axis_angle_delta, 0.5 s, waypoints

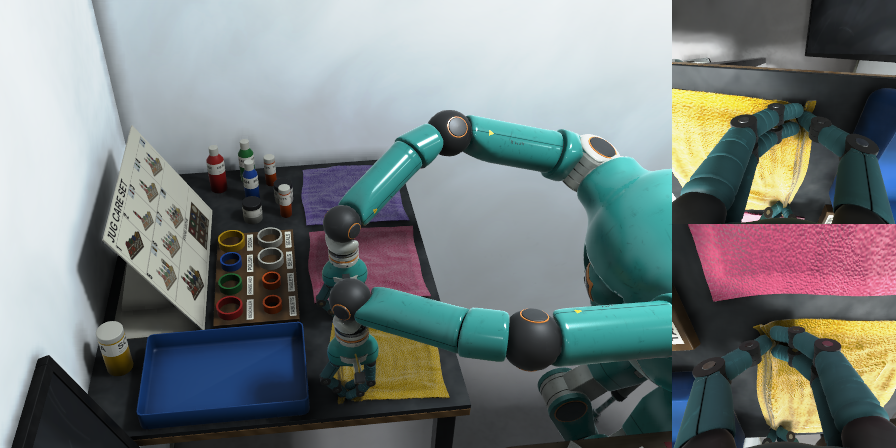R 650 -111 16, -2 1 -100, -100 7 2, 0, tips 0 -22 142, 12 -6 142, -12 -7 142. L 671 93 16, -2 0 -100, 100 -7 -2, 0, tips 0 24 142, 12 11 139, -12 10 140. Base. Camera 828 978 1110, -12 -78 -61, -99 17 -3

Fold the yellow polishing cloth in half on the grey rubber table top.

right position: -0.2 0.0 1.2; rotation: -0.23 -0.97 0.02 0.6; thumb: 0.0 2.7 -1.2; index: 0.0 -1.7 -1.0; middle: 0.0 -1.6 -1.1
left position: -0.3 0.0 1.1; rotation: -0.51 -0.86 -0.04 0.9; thumb: 0.0 -2.5 -1.0; index: 0.0 1.2 -0.7; middle: 0.0 1.4 -0.9
base: 0.0 0.0 0.0
